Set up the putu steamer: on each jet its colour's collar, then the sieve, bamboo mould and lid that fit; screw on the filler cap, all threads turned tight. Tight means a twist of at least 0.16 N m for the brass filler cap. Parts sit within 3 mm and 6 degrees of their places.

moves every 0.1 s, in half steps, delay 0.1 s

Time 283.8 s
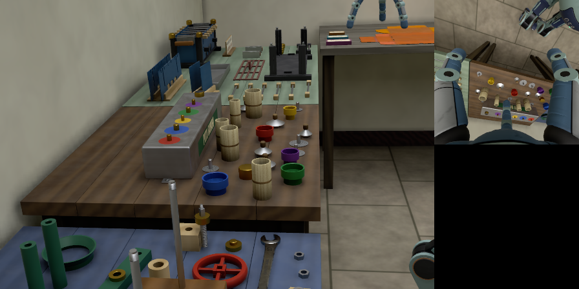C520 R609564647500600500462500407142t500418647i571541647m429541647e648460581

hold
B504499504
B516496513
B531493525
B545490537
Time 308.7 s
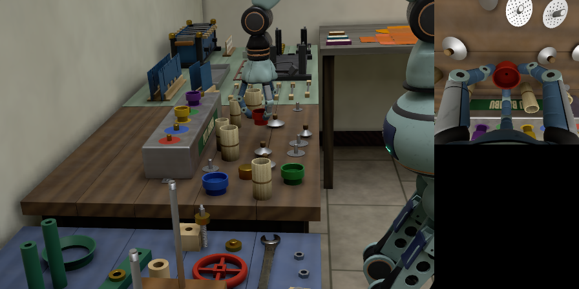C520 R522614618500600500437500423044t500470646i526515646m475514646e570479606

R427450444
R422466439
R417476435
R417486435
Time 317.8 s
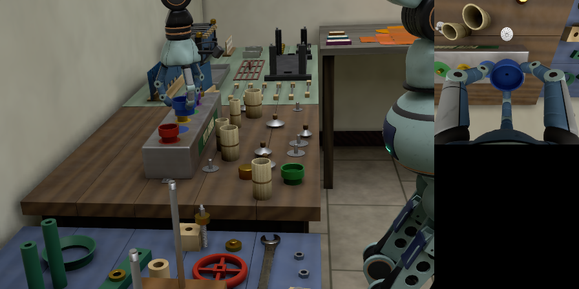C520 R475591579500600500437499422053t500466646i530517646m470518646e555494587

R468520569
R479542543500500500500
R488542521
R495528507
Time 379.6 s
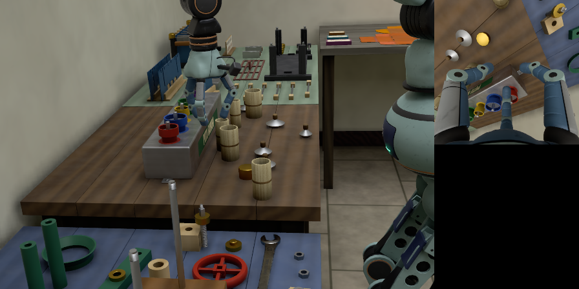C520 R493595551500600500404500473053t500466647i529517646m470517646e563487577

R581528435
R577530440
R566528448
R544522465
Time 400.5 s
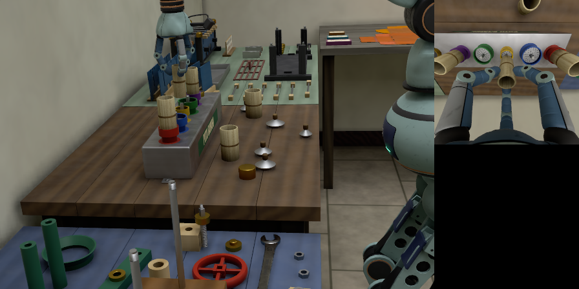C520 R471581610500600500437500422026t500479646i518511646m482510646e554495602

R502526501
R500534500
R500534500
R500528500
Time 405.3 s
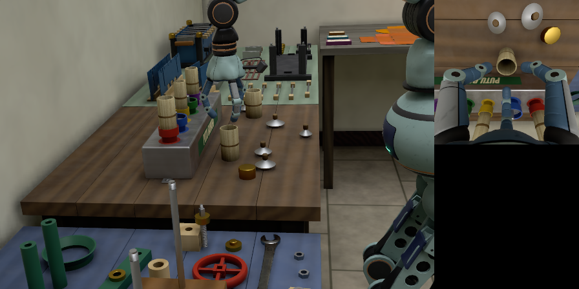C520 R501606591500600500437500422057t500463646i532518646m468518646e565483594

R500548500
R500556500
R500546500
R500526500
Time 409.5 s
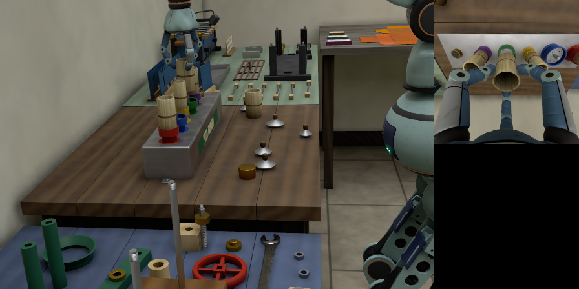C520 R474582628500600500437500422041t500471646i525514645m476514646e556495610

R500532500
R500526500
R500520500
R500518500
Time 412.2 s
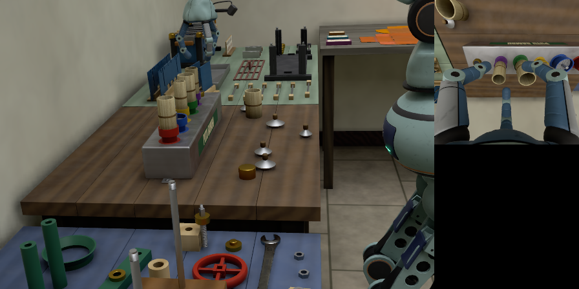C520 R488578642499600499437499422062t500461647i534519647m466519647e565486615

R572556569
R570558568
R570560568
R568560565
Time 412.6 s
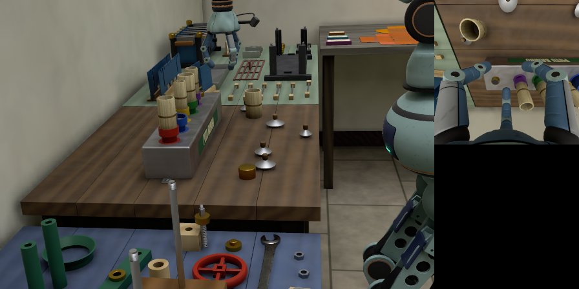C520 R503590657499600499437499422062t500461647i534519647m466519647e570484621

R565554561
R558550556
R547542547
R530526531
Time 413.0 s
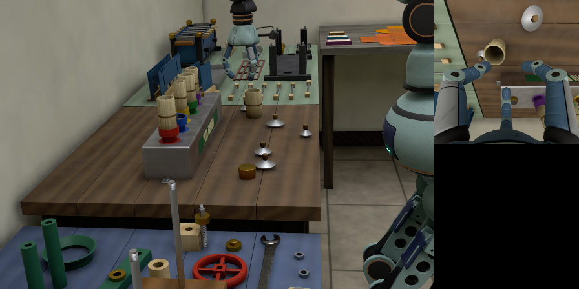C520 R517602671500600499437499422062t500461647i534519647m466519647e572486629

R515512515
R507506505
R504504502
hold
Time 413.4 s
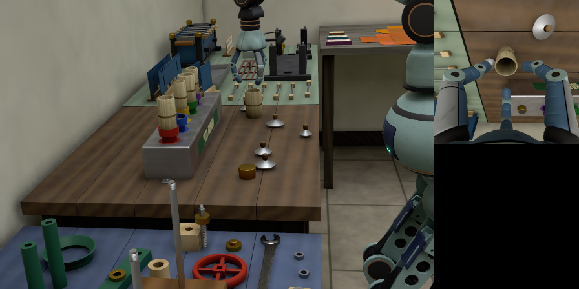C520 R522606675500600499437499422062t500461647i534519647m466519647e572487632

hold
hold
R498512499
R498528499
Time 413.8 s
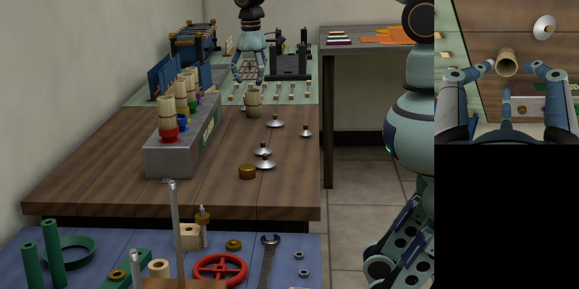C520 R522606676500600500437500422062t500461647i534519647m466519647e572487632

R499546502
R500556500
R500546500
R500526500
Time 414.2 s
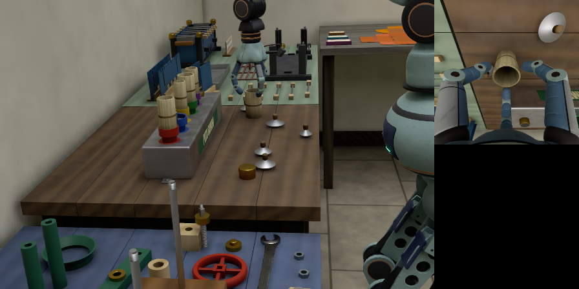C520 R522616676500600499437500422062t500461647i534519647m466519647e569492635

R500510500
hold
hold
Rt500506500i495497500m506497500
Rt500512500i489494500m511494500
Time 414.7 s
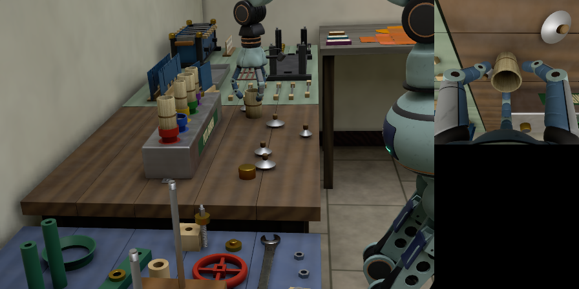C520 R522619676500600500437500422062t500461647i533519647m466519647e568494636

Rt500509500i492496500m508496500
Rt500504499i494497498m506497498
Rt500508496i489494495m512493495
Rt500514495i482490492m518489492
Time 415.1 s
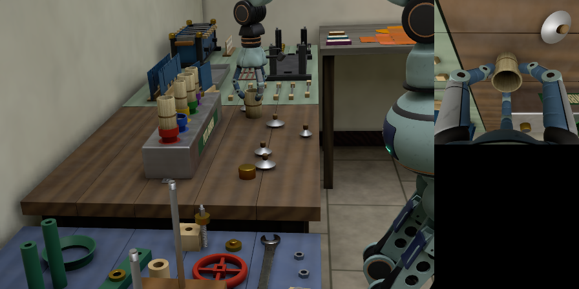C520 R522619676500600500437500422047t500469647i527516647m472516647e568494636

R500498500t500514495
R500488500m517490493
R497474497
R492452488
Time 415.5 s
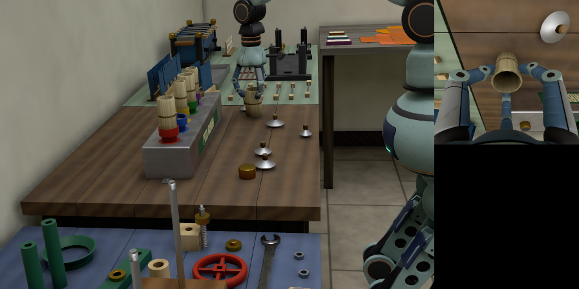C520 R522617676500600500437500422045t500470646i526515646m473515646e568493635

R484430476
R476420461
R466420448
R459426438
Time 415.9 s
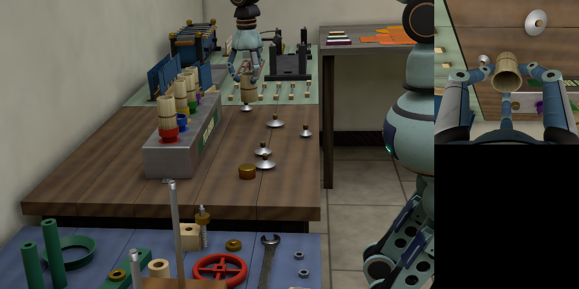C520 R518602669500600500437500422045t500470646i526515646m473515646e572486629

R456430432
R453438429
R452442426
R451444424
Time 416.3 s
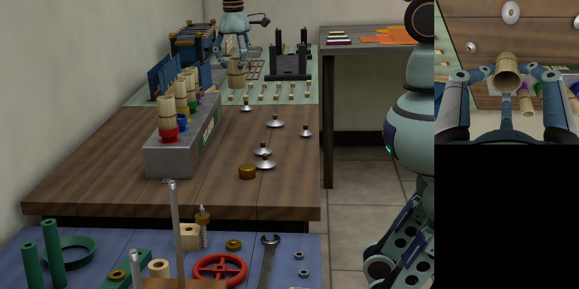C520 R508587654500600500437500422045t500470646i526515646m473515646e574480619

R451448424
R447448422
R449450423
R450448421
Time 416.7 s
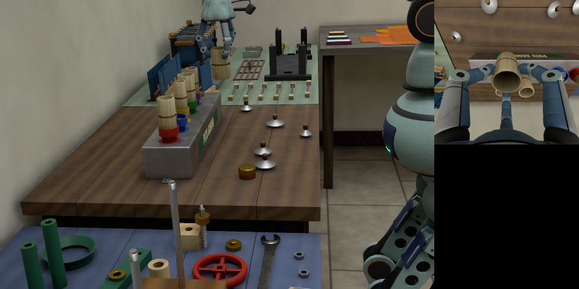C520 R497576637500600500437500422045t500470646i526515646m473515646e573479612

R451450424
R447448422
R447452422
R447458418
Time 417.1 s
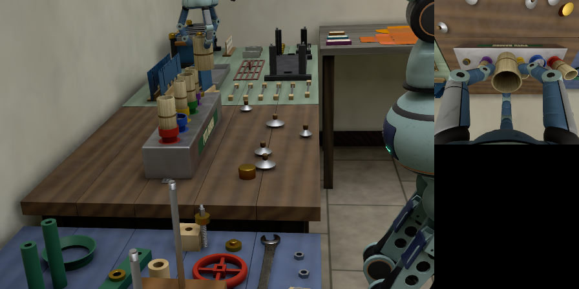C520 R486564620500600500437500422045t500470646i526515646m473515646e570480605

R445468417
R445490417
R446514419
R454548432
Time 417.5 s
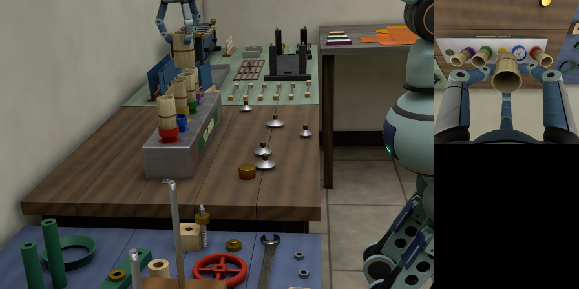C520 R475560602500600500437500422045t500470646i526515646m473515646e562486599

R466574448
R481580470
R490572487i484490494
R497552497
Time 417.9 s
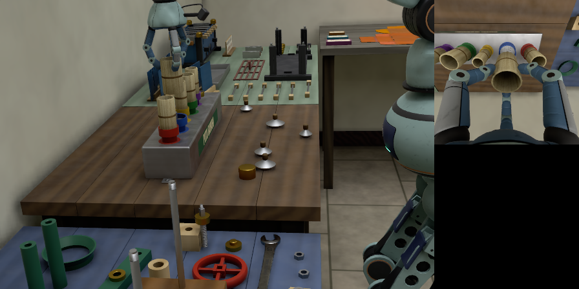C520 R468574592500600500437500422045t500470646i526515646m473515646e554494594

R501532498
R500514500
R500506500
hold
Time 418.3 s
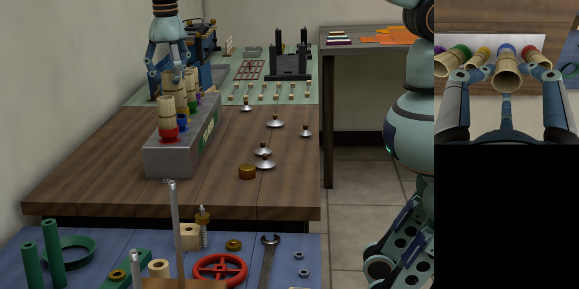C520 R468581592500600500437500422045t500470646i527515646m473515646e552496594

R500500500
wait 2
R500512500
R502526501
R502534501
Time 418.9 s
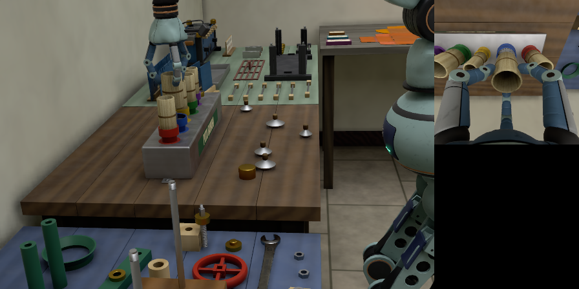C520 R468583592500600500437500422045t500470646i527515646m473515646e552497594

R500532500
R500528500
R500522500
R500518500
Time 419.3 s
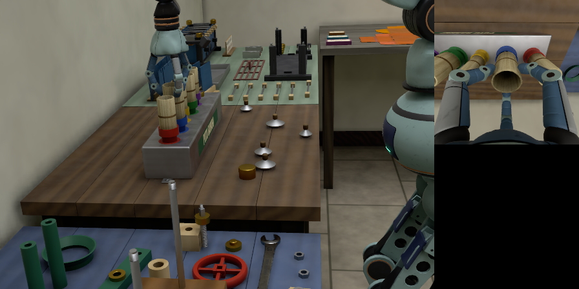C520 R468589592500600500437500422045t500470646i527515646m473515646e551498594

R500514500
R500508500
hold
hold
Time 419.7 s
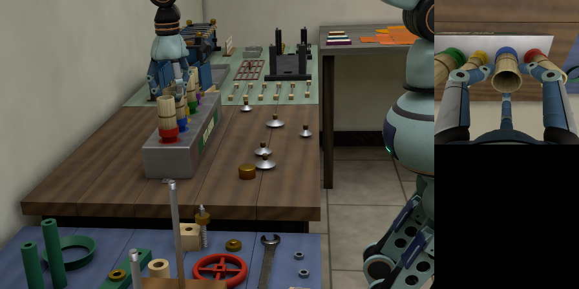C520 R468592592500600500437500422045t500470646i527515646m473515646e550499594

Rt500510497i487493495m512492495
Rt500503499i496497499m504497499
Rt500499500i501500500m499501500
Rt500497500i503502500m497502500
Rt500495500i504503500m496503500
Rt500494500i505503500m495503500
Rt500496500i503502500m497502500
hold
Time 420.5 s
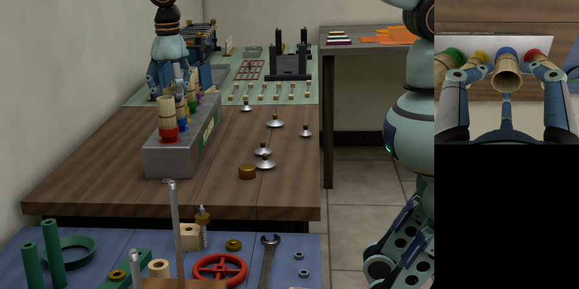C520 R468592592500600500437500422055t500464646i531517646m469518646e550499594

R500498500
R500488500
R502474501
R505448502
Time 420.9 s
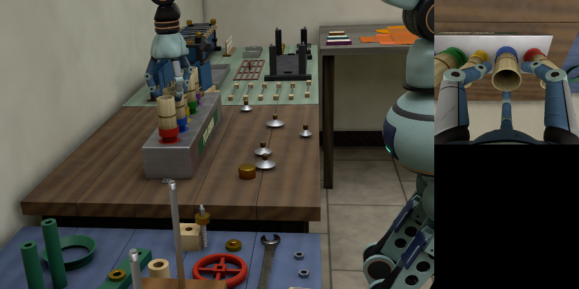C520 R468590592500600500437500422059t500463646i532518646m468519646e550499594

R513430506
R542434514
R570452524
R591482531
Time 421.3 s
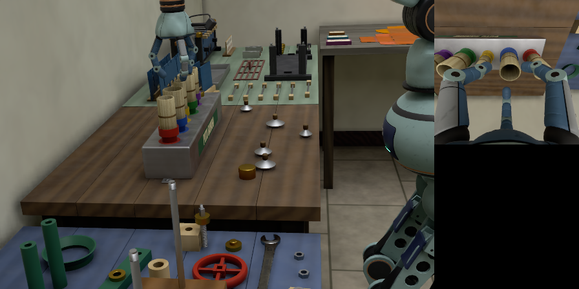C520 R474577594500600500437499422059t500463646i532518646m468519646e556492595

R596516531
R595536533
R591544531
R589548531
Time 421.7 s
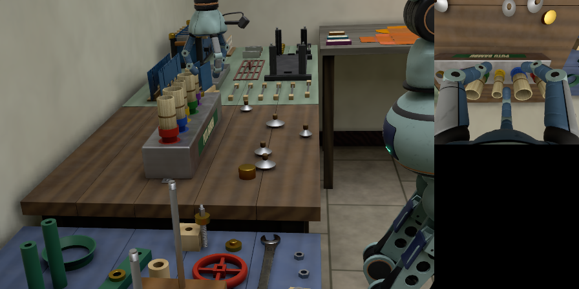C520 R494581601499600499437499422059t500463646i532518646m468519646e570478598

R587552530
R586552529
R587552530
R586552529
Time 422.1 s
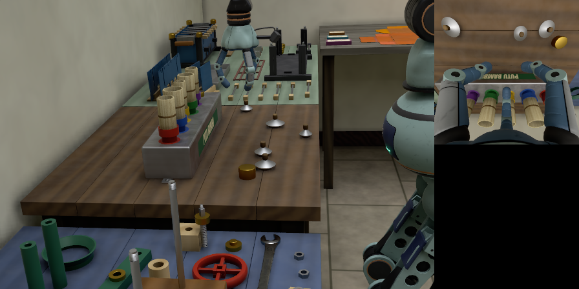C520 R513592608499600499437499422059t500463646i532518646m468519646e579473600

R586552529
R586552529
R587554530
R586552529
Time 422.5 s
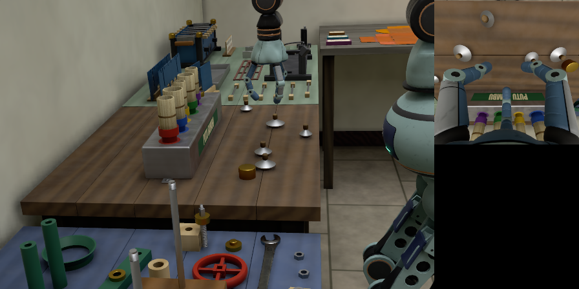C520 R532604614499600499437499422059t500463646i532518646m468519646e583471603

R586552529
R576544527
R561536520
R544526515
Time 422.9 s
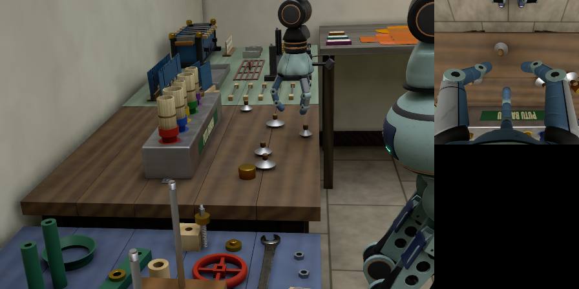C520 R549614621499600499437499422059t500463646i532518646m468519646e583472607

R525516509
R512508503
R506502501
R502500501
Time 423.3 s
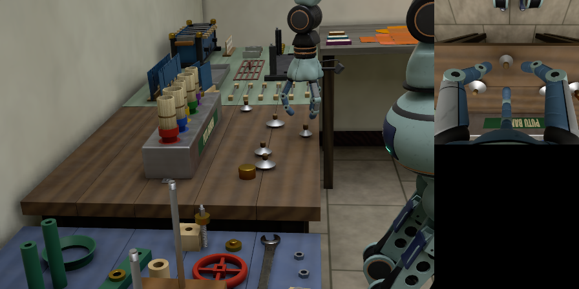C520 R554617622500600500437499422059t500463646i532518646m468519646e581473610

hold
hold
R500512500t500511500i491495500m509495500
R500524500t500503499i496498499m504498499
R499538502t500503500i497499500m503498500
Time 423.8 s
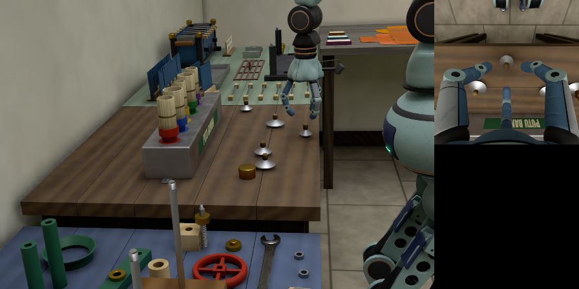C520 R555618622500600500437500422056t500465646i531518646m469518647e581473610

R499544502t500504500i496498500m504498500
R500534500t500503501i497498501m503498501
R501520498t500504500m504498500
R500510500i497498499m503498499
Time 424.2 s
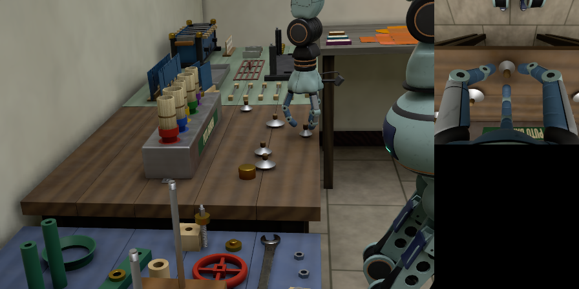C520 R555626623500600500437500422043t500471646i526515646m474515647e573479613

Rt500508497i490494496m510494496
R500500500t500503500i496498499m504498499
Rt500506498i492495497m508495497
Rt500497502i504503502m496503502
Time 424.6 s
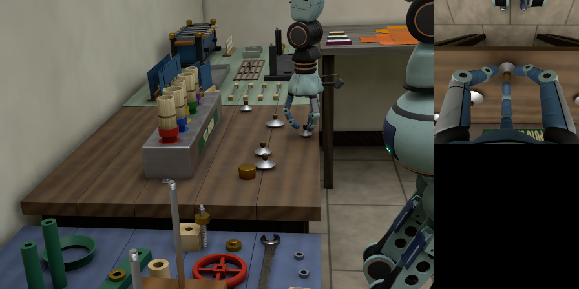C520 R554628623500600500437500422029t500476645i519511644m481511644e572480614

hold
Rt500501502i500500503m500500503
Rt500504500i498499501m502499501
Rt500505500i496498500m504498500
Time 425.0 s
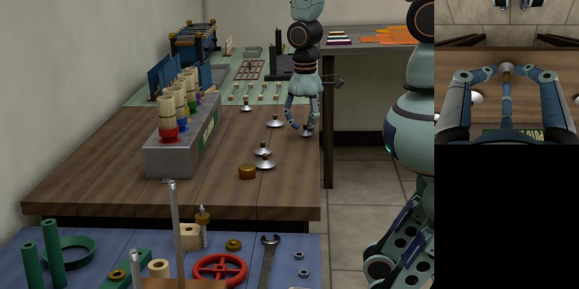C520 R555628622500600500437500422034t500474647i521513646m479513646e572480614

Rt500505500i495497500m505497500
Rt500505500
Rt500505500i496497500m504497500
Rt500505500i495497500m505497500
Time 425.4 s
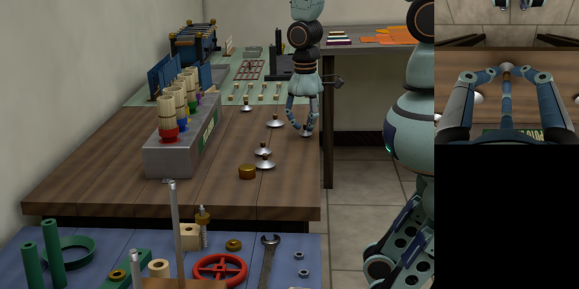C520 R555628622500600500437500422022t500481647i516510647m484510647e572480614

Rt500505500i495497500m505497500
Rt500505500i495497500m505497500
Rt500505500i495497500m505497500
Rt500503498i495497497m505497497
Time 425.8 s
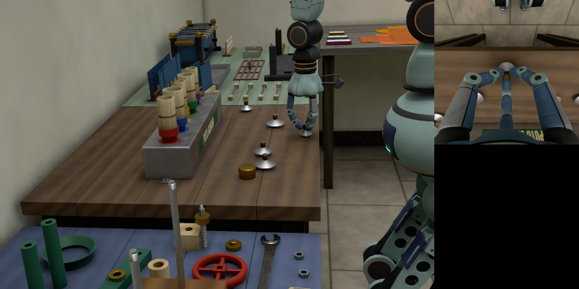C520 R555628622500600500437500422012t500486647i512507647m488507647e572480614

Rt500508495i488493492m512493492
Rt500513492i482490488m518490488
Rt500514492i482490488m518490488
R496494498
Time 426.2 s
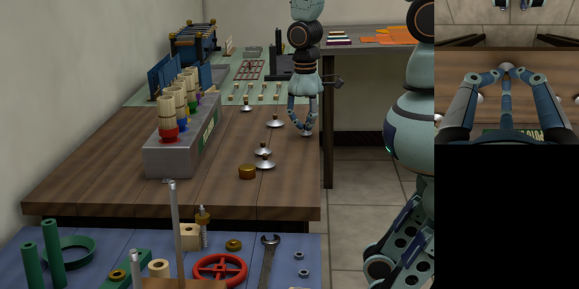C520 R555628622500600500437500422009t500488646i511506647m489506647e572480614

R492484499t500513493
R477470497
R459456495
R438446492
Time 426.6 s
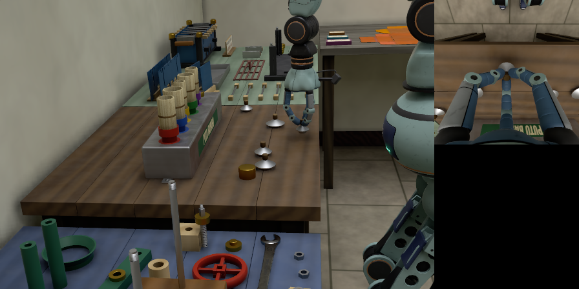C520 R551623622500600500437500422008t500488646i511506646m490506646e574478612

R425440491
R417440490
R415442489
R412440487
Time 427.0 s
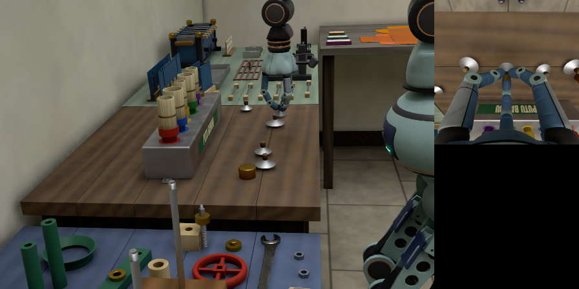C520 R535610620500600500437500422008t500488646i511506646m490506646e579474607

R413442488
R412444487
R413446488
R413444490
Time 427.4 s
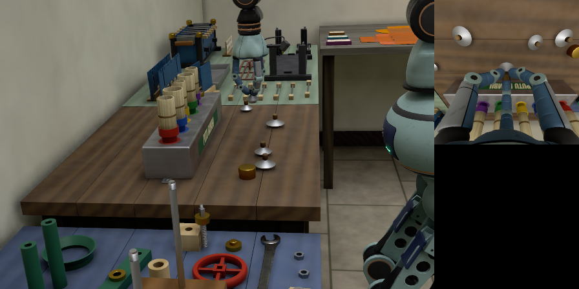C520 R516597617500600500437500422008t500488646i511506646m490506646e578474604

R413446490
R409446488
R410446486
R412448487
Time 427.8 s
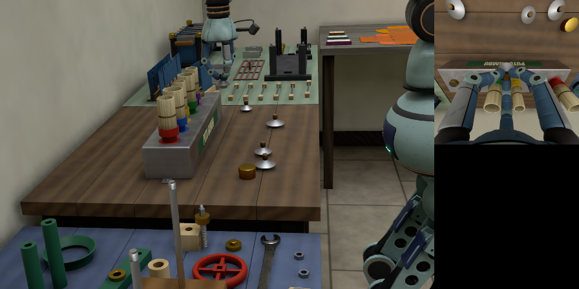C520 R497585614500600500437500422008t500488646i511506646m490506646e572478603

R409448488
R415458489
R423470490
R440482493
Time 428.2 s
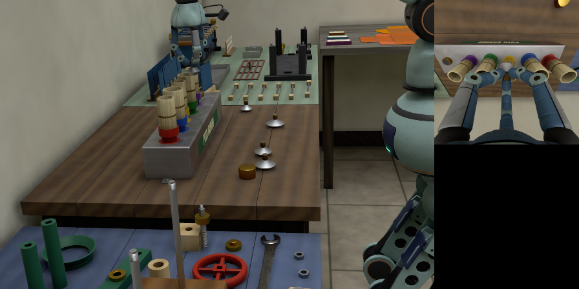C520 R478575612500600500437500422008t500488646i510506646m490506646e562486602

R463498495
R484506497
R494506499
hold
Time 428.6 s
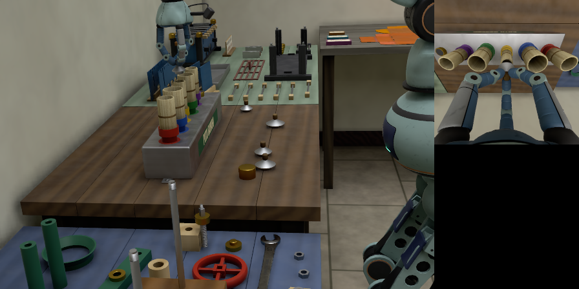C520 R471575611500600500437500422008t500488646i510506646m490506646e556493602

hold
hold
hold
R500510500
R498522499
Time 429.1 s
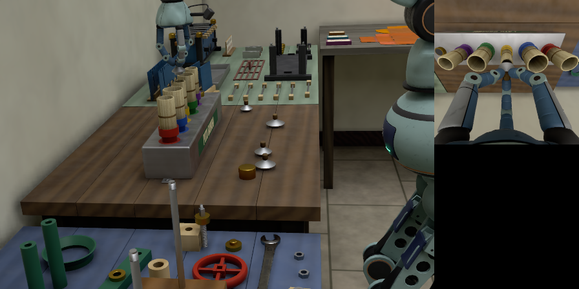C520 R471575611500600500437500422008t500488646i510506646m490506646e556493602

R498526499
R500522500
R500518500
R500516500
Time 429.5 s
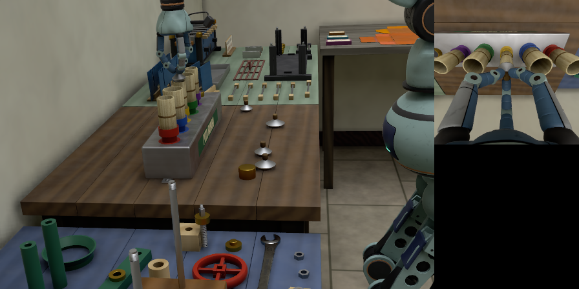C520 R471580611500600500437500422008t500488646i510506646m490506646e555494602

hold
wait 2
Rt500509495i487492492m513493492
Rt500503499i495497498m505498498
Rt500499500i501501500m499501500
